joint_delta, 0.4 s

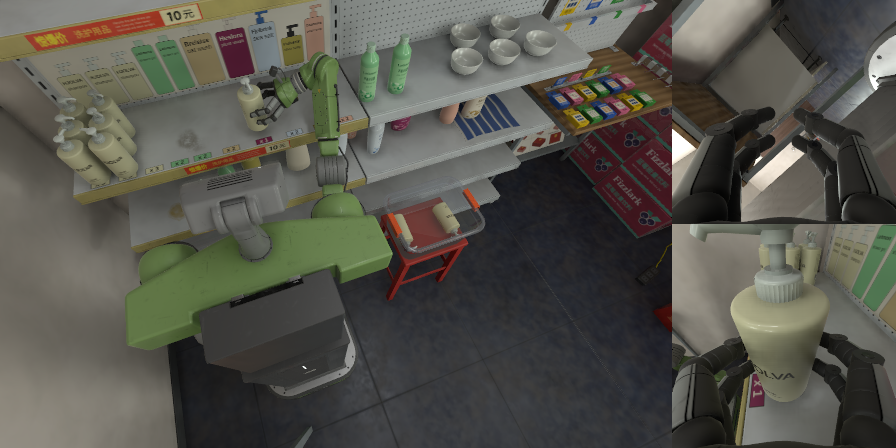R joints 15 38 67 31 140 -149 101, 581 -93 1141, 9 91 -40, 100 -8 3, 64, tips 18 -41 146, 18 39 146, -18 39 146, -18 -41 146. L joints 1 -24 23 32 114 143 -105, -67 234 452, -97 14 -19, 4 -71 -71, 20, tips 18 18 146, 18 -18 147, -18 -18 147, -18 18 147. Torso joints 515. Base. Camera -270 -66 1863, 45 -16 -88, -34 -94 0

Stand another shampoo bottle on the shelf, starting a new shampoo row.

R389399551668158751524485t500525494i500464489m500464489r500536490 L500502498500501499501499t500500500i500501500m500500500r500500500 B500500500
